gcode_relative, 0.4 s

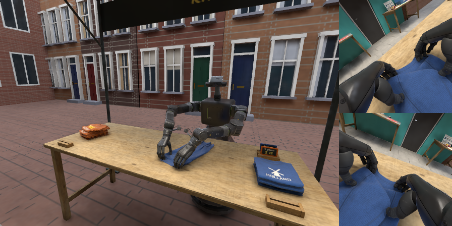R 732 -60 19, -1 26 -97, 100 2 0, 62, tips 15 9 125, 21 84 125, 4 86 125, -12 85 122, -27 84 111. L 747 59 18, -3 -25 -97, -98 20 -2, 56, tips 15 -11 124, 21 -82 126, 4 -83 125, -13 -83 122, -28 -83 109. Base. Camera 1482 567 545, -76 -61 -22, -63 78 0

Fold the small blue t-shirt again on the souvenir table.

T1 G91 G1 X-5.4 Y-0.1 Z0.5 A0.0 B0.0 C0.0 S12.2
T1 M100 (thumb) 1.8 24.7 -6.3
T1 M100 (index) 0.0 -17.4 -2.7
T1 M100 (middle) 0.3 -13.0 -1.8
T1 M100 (ring) 0.3 -9.0 -0.3
T1 M100 (little) 0.2 -8.6 -0.8
T2 G91 G1 X-5.5 Y1.2 Z-0.4 A0.0 B0.0 C0.0 S9.2
T2 M100 (thumb) 2.0 -24.9 -6.4
T2 M100 (index) 0.0 17.4 -2.9
T2 M100 (middle) 0.1 12.6 -2.1
T2 M100 (ring) 0.2 8.7 -0.2
T2 M100 (little) 0.0 8.3 0.0
